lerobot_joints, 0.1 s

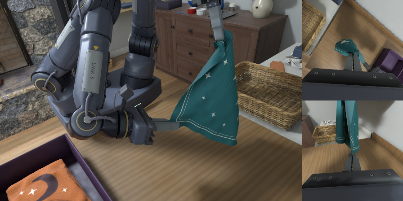R joints -44 62 -72 106 -71 -95 39, 519 -35 180, 31 88 -35, 95 -29 11, 2. L joints -51 30 -41 63 -4 81 42, 535 108 384, 30 0 -95, 46 -87 15, 2. Torso joints 461. Base. Camera 860 -319 558, -69 46 -55, 60 79 -10
{"right_j1.pos": -44.1, "right_j2.pos": 61.8, "right_j3.pos": -71.7, "right_j4.pos": 106.4, "right_j5.pos": -71.1, "right_j6.pos": -95.4, "right_j7.pos": 38.6, "right_grip.pos": 2, "left_j1.pos": -51.4, "left_j2.pos": 29.8, "left_j3.pos": -41.4, "left_j4.pos": 63.1, "left_j5.pos": -4.1, "left_j6.pos": 81.3, "left_j7.pos": 42.2, "left_grip.pos": 2, "t1.pos": 461.2, "forward.pos": 0.0, "left.pos": 0.0, "turn_left.pos": 0.0}

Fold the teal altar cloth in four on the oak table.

{"right_j1.pos": -49.4, "right_j2.pos": 59.4, "right_j3.pos": -77.6, "right_j4.pos": 108.3, "right_j5.pos": -77.0, "right_j6.pos": -93.2, "right_j7.pos": 40.6, "right_grip.pos": 0, "left_j1.pos": -51.8, "left_j2.pos": 26.7, "left_j3.pos": -40.3, "left_j4.pos": 66.9, "left_j5.pos": -6.5, "left_j6.pos": 80.8, "left_j7.pos": 34.9, "left_grip.pos": 2, "t1.pos": 461.2, "forward.pos": 0.0, "left.pos": 0.0, "turn_left.pos": 0.0}
